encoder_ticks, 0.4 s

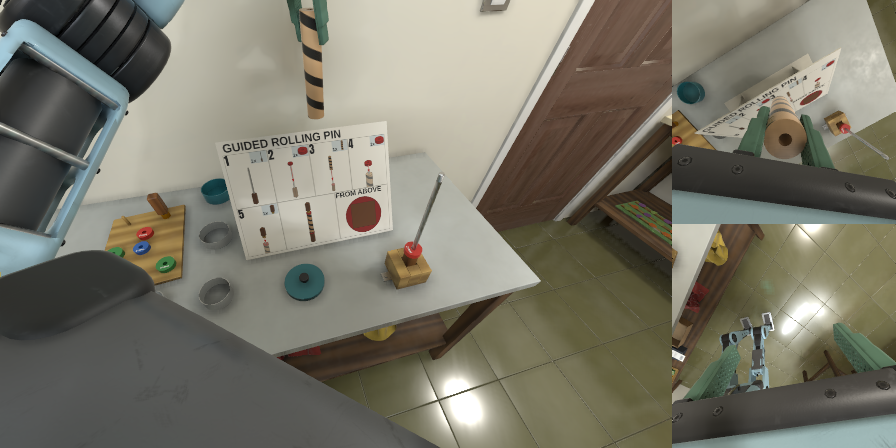R joints 23 125 24 118 130 -90 36, 355 -355 405, 0 0 -100, 0 -100 0, 110. L joints 135 26 -73 44 -100 107 -165, 660 305 463, 24 -1 -97, -5 -100 0, 34. Torso joints 424. Base. Head 25 48. Camera 176 33 571, 61 28 -74, 42 -91 0
2307,3468,2319,3394,3527,1029,2460,110,3580,2339,1214,2550,914,3267,171,34,424,0,0,2048,2332,2593

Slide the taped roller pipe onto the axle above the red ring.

2308,3467,2318,3394,3527,1029,2460,110,3595,2240,1221,2587,973,3270,173,25,424,0,0,2048,2331,2593
